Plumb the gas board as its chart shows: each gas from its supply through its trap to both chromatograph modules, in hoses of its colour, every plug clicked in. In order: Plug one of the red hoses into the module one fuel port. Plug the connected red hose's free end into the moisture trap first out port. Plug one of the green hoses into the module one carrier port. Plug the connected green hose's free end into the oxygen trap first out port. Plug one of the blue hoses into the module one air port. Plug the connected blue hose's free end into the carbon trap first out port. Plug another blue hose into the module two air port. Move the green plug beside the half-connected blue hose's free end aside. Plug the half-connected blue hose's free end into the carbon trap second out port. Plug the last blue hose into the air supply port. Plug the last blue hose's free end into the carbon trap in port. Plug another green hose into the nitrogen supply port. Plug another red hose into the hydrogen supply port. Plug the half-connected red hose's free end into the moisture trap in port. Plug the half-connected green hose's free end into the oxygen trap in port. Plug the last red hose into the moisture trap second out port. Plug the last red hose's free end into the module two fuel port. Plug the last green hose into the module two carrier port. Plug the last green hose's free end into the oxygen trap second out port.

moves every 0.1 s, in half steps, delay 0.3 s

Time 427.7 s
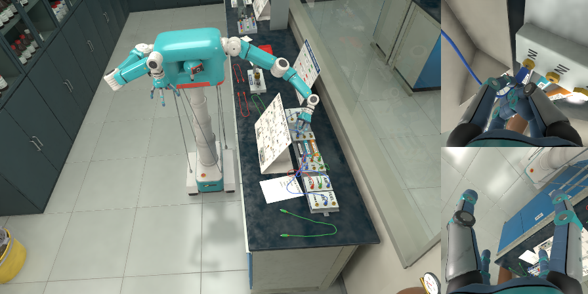C548 R402736559499600501600501504126t500427623i572500623m500572623r428500623e339713572 L594827567457565437534576555000t500482596i507500623m500517568r491500624e568757641

L499524508i498500500
L498524506503500499500i492500497r506500496
hold
hold
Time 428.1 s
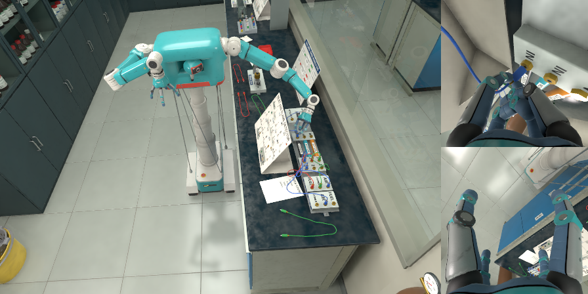C548 R401736560499600501600500504126t500427623i572500623m500572623r428500623e339713572 L594827567457564437534576555000t500483596i513500626m500516568r497500623e568758640

Lr494500500
Lr491500500
L500522504r490500501
L503506497
L503496499i495500498r499500502
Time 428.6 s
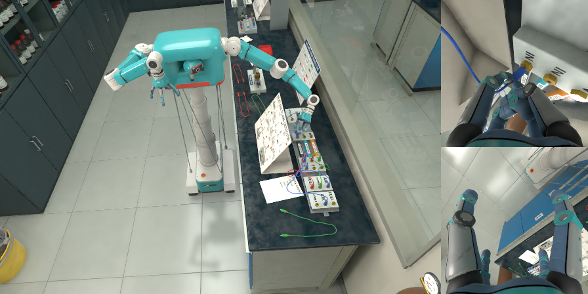C548 R401736560500600501600500504126t500427623i572500623m500572623r428500623e339714572 L594828567457565437534576555000t500482596i512500625m500517568r494500623e567759640

L503496499i495500498r504500501
Li495500498r506500500
Lr509500498
Lr513500495
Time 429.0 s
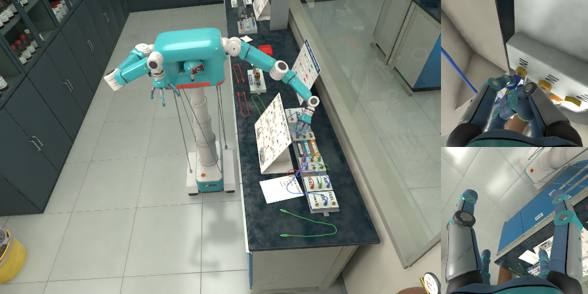C548 R402736559499600501600501504126t500427623i572500623m500572623r428500623e339713572 L595830568457566438534575556000t500482596i506500623m500517568r486500624e566760637

Li494500497r516500493
Li493500496r517500491
Li501500499r507500495
Li510500500r490500500
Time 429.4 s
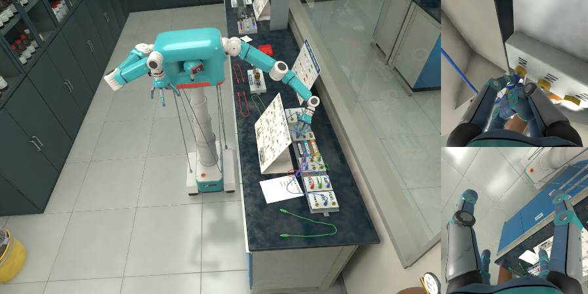C548 R402736559499600501600501504126t500427623i572500623m500572623r428500623e339713572 L595830568457566438534575556000t500483596i508500625m500517568r493500624e566760637

Li510500500r490500500
Li510500499r490500500
Li507500500r489500501
Li503500499r493500501
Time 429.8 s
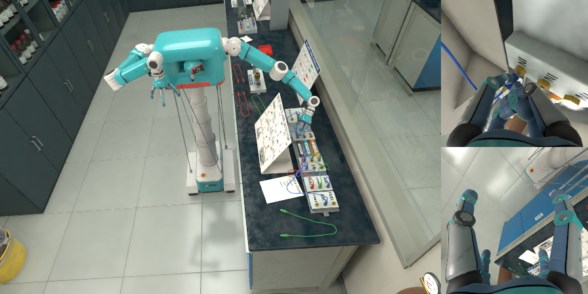C548 R402736559499600501600501504126t500427623i572500623m500572623r428500623e339713572 L595830567457566438534575556000t500482596i513500624m500517568r492500622e566760637

Li501500500
hold
hold
hold
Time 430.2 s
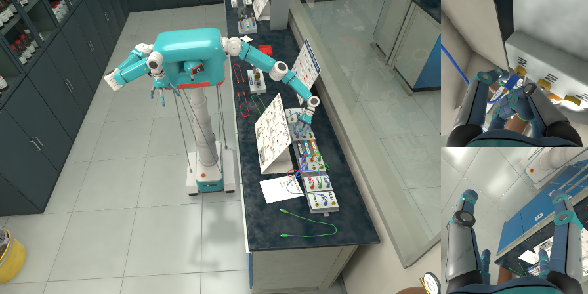C548 R402736559499600501600501504126t500427623i572500623m500572623r428500623e339713572 L595830567457566438534575556000t500483596i520500624m500516568r481500623e566760637

L498484499
L495472496i500500499
L492478494
L492488492
L493494495
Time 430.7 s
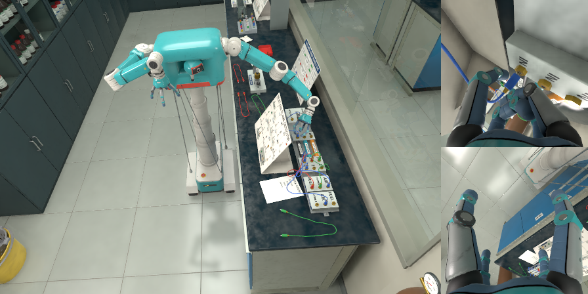C548 R402736559499600501600501504126t500427623i572500623m500572623r428500623e339713572 L595828567457566438534575556000t500482596i520500624m500517568r480500624e568758640

hold
hold
hold
Li491500500r508500499
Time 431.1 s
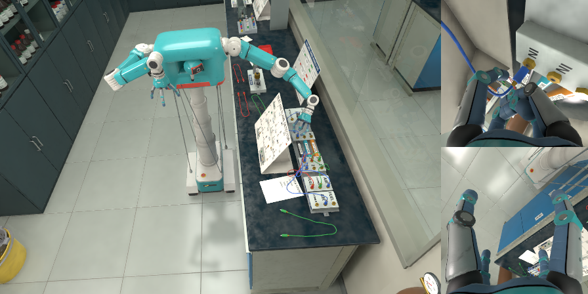C548 R402736559499600501600501504126t500427623i572500623m500572623r428500623e339713572 L593826565457566438534575556000t500483596i520500623m500517568r480500624e569757641

Li490500500r510500499
Li491500500r509500500
Lr505500500
hold
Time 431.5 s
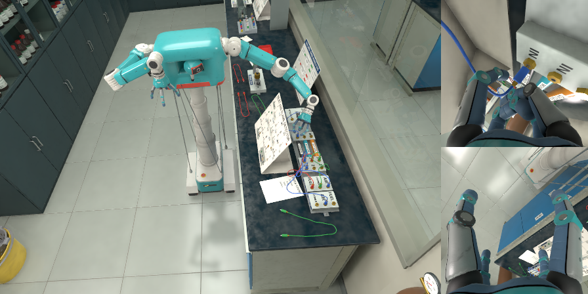C548 R402736559499600501600501504126t500427623i572500623m500572623r428500623e339713572 L593826565457566438534575556000t500483596i517500623m500517568r483500623e569757641

hold
hold
Lr502500499
Lr503500499
